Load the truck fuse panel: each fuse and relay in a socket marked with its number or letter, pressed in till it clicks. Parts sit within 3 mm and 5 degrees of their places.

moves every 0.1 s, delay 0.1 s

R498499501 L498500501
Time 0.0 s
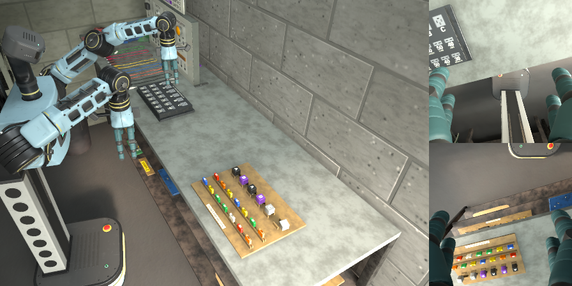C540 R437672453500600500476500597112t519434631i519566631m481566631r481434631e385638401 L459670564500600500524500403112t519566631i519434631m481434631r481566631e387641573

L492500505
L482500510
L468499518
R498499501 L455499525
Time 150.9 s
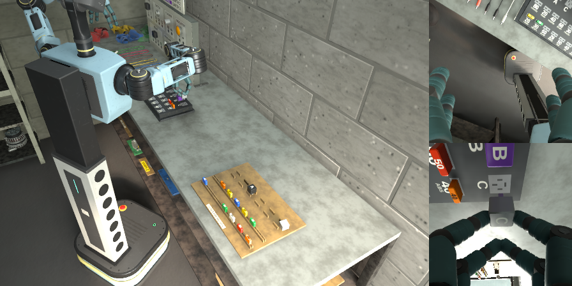C540 R468723615524589462587497550019t519484630i519519630m481505627r481496627e485657567 L370647653500600500586500450112t519566631i519434631m481434631r481566631e304617623

R500516498
R500513498
R500510499
R500507499
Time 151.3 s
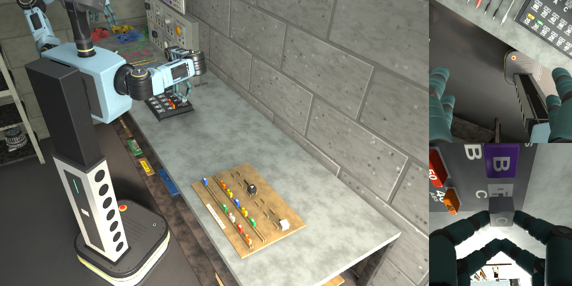C540 R468728615525589462586498550019t519483630i519519630m481505627r481496627e485660568 L370647653500600500586500450112t519566631i519434631m481434631r481566631e304617623

R500507499e497500503
R500508498
R500508499
R500507498
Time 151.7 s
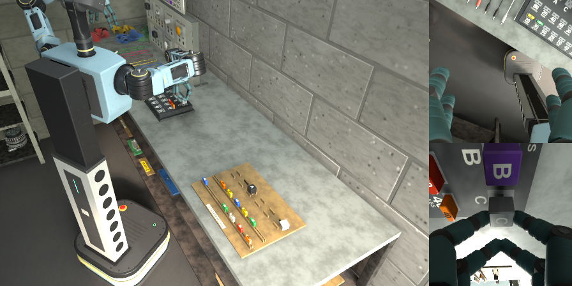C540 R468730615525589462586497551019t519483630i519519630m481505627r481496627e484660568 L370647653500600500586500450112t519566631i519434631m481434631r481566631e304617623

hold
R501505498500499500500
hold
hold
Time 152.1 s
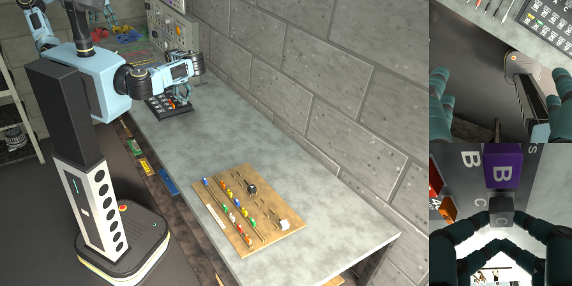C540 R468731615525589463586497551019t519483630i519519630m481505627r481496627e484660568 L370647653500600500586500450112t519566631i519434631m481434631r481566631e304617623

R500504498500500500500
hold
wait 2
R500507499
R501510499
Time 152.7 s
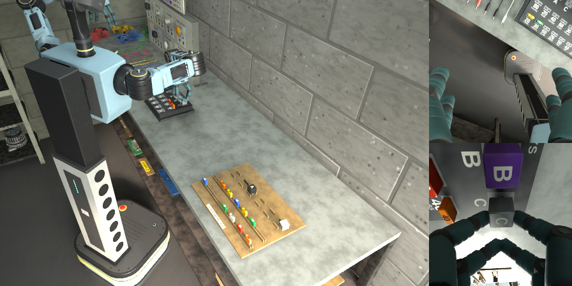C540 R468731615525590464586496551019t519483630i519519630m481505627r481496627e485660568 L370647652500600500586500450112t519566631i519434631m481434631r481566631e304617623

R501514499
R501516497t500531482i500455469
R501514497
hold
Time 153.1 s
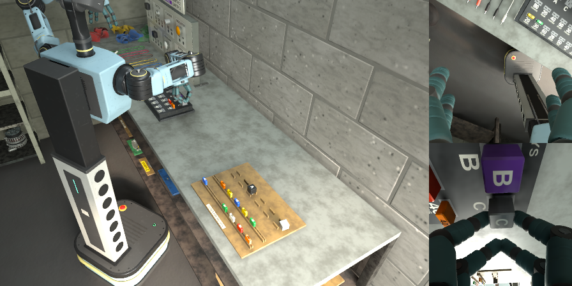C540 R468733615525590464586496551019t518484629i519519630m481505627r481496627e484661568 L370647652500600500586500450112t519566631i519434631m481434631r481566631e305617623

R501507498
R501503499
R501500499
R500497499
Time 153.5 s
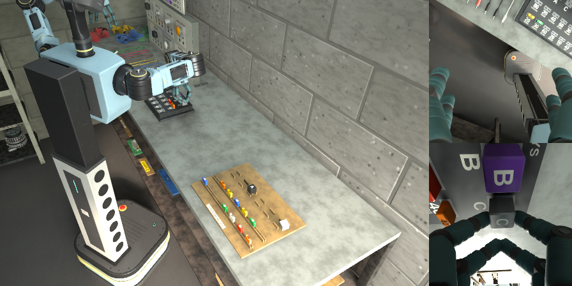C540 R468732615525590464586496551019t518484629i519519630m481505627r481496627e485661568 L370647653500600500586500450112t519566631i519434631m481434631r481566631e305617623

hold
hold
hold
Rt500524488i500463479m500473480r500527480
Rt500508497i500486495m500490495r500510495
